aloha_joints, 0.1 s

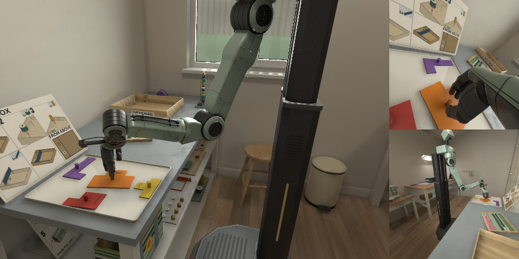R joints -46 17 90 -39 -106 83, 521 278 54, 0 0 -100, 67 -74 0, 28, tips 20 33 149, 31 80 150, 9 80 150, -13 48 80. Torso joints 681. Base. Camera -6 951 551, 26 -89 -38, -96 -29 2
[-0.804, 0.305, 1.566, -0.677, -1.850, 1.445, 0.24, 0.020, 0.033, 0.149, 0.031, 0.080, 0.150, 0.009, 0.080, 0.150, -0.013, 0.048, 0.080, 0.681, 0.000, 0.000, 0.000]

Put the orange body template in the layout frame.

[-0.806, 0.298, 1.540, -0.672, -1.826, 1.466, 0.17, 0.020, 0.039, 0.149, 0.031, 0.075, 0.150, 0.009, 0.075, 0.150, -0.013, 0.048, 0.080, 0.681, 0.000, 0.000, 0.000]
